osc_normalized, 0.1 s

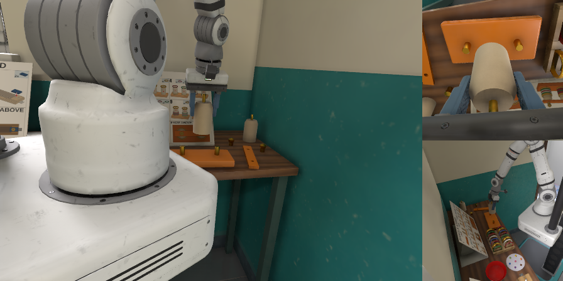R 397 224 168, 12 21 -97, -87 50 0, 55. Base. Camera -33 -291 302, 64 70 -32, 75 -66 7

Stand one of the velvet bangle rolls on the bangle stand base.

[-0.005, 0.000, -0.001, 0.001, 0.006, -0.003, 0.16, 0.000, 0.000, 0.000]
